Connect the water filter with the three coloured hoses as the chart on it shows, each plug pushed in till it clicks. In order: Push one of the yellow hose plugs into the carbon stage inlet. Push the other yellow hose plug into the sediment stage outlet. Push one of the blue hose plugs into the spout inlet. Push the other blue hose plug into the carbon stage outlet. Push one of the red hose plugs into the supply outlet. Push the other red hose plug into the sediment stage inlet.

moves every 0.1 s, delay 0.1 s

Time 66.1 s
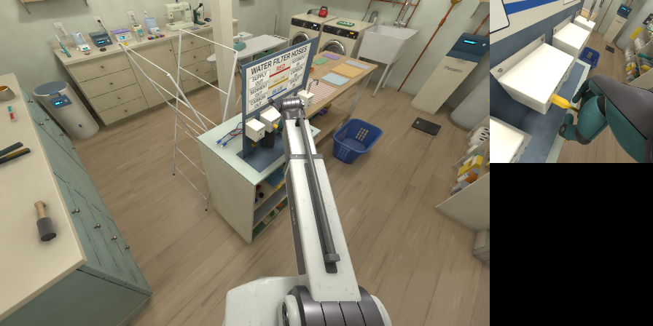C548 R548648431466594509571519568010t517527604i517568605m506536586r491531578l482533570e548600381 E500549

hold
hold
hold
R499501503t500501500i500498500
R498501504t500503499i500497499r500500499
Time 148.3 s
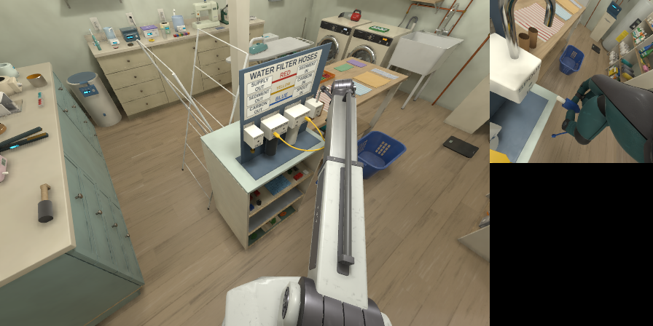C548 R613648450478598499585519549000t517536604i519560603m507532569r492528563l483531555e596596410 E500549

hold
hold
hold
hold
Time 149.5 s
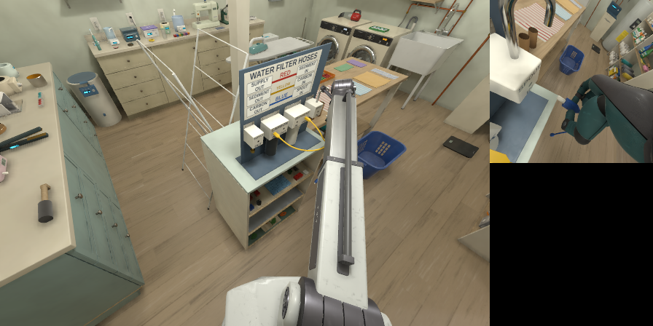C548 R613648450478598499585519549000t518536604i519560603m507533570r492529564l483531557e596596410 E500549

hold
hold
hold
hold
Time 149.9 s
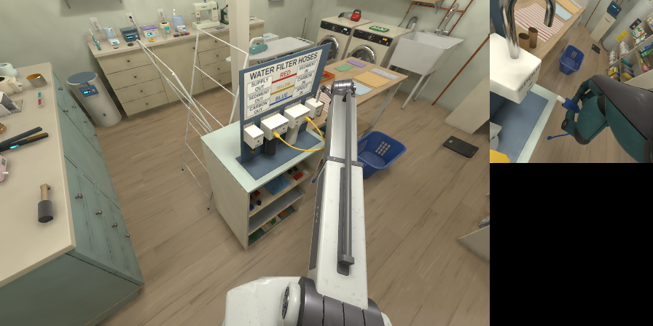C548 R613648450478598499585519549000t518535604i519560603m507533570r492529564l483531557e596596410 E500549

hold
hold
hold
hold
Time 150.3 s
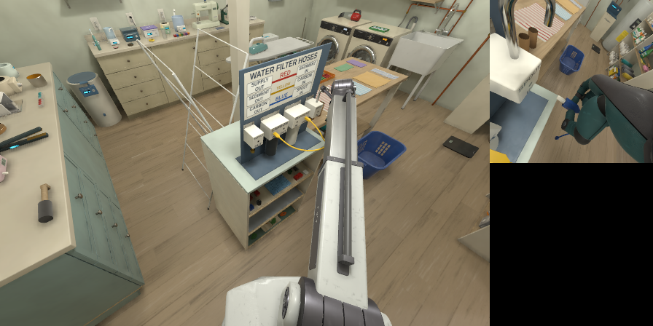C548 R613648450478598499585519549000t518536604i519560603m507533570r492529564l483531557e596596410 E500549

R498500506498494499500
R495499511497489498500
R491499516497491499500
R488500518499496500500
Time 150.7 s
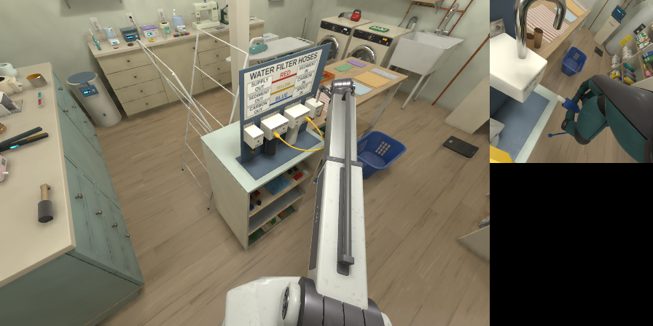C548 R612648452480598495581519555000t518535604i519560603m507533570r492529564l483531557e595596413 E500549

R488500516
R491500512
R494499509
R495500508
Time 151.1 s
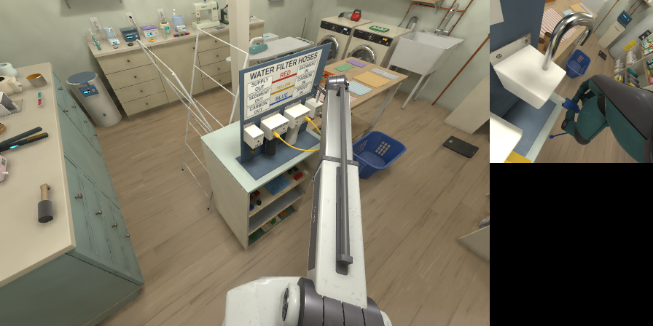C548 R608648458480598494579520557000t518535604i519560603m507533570r492529564l483531557e592596419 E500549

R495500507t502509496i502490493
R496500506
R497498504
R497496503t501512494i500488492
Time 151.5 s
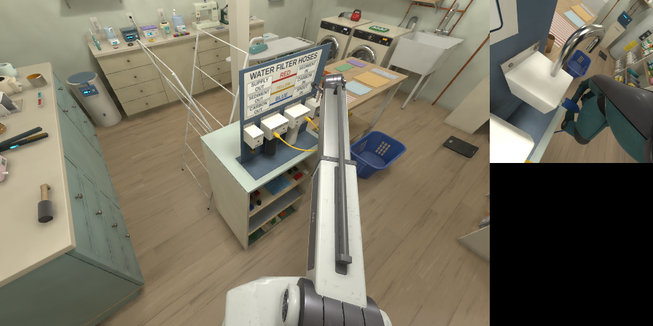C548 R606648461480598494579520557000t518535604i521560603m507533570r492529564l483531557e591596422 E500549

R497496502t502515492i501486490
R497497501t502518490i499484488
R496498502t503520487i499482486
R497501504t504522486i503481485
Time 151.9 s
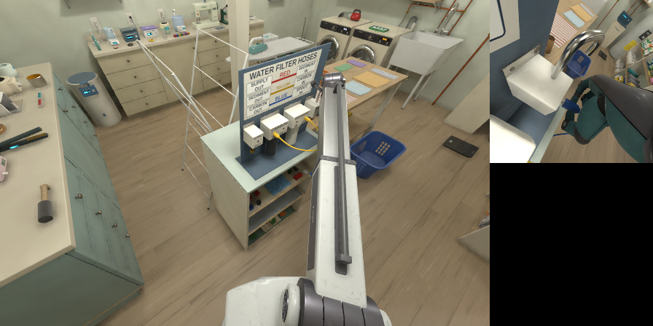C548 R605647462480598494580520557000t517535604i520560602m507533570r492529564l483531557e590595422 E500549

Rt505523484i504480484
hold
hold
hold
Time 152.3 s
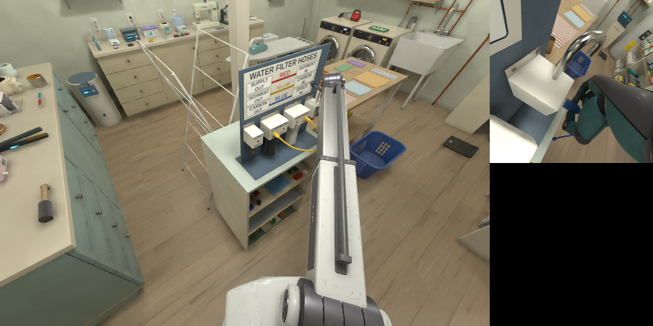C548 R605647462480598494580520557000t517536604i519559602m507533570r492529564l483531557e590595423 E500549

hold
hold
R496500504503504502500
R494500504507509504500
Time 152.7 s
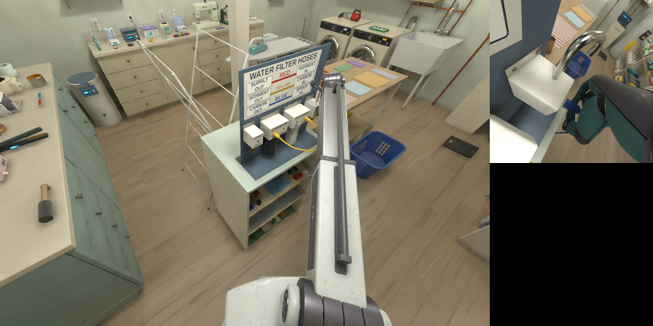C548 R605647462480598494580520557000t517536604i519559602m507533570r492529564l483531557e590595423 E500549

R493500505509509505500
R493500506510508506500
R494500506510507506500
R494499506509506505500
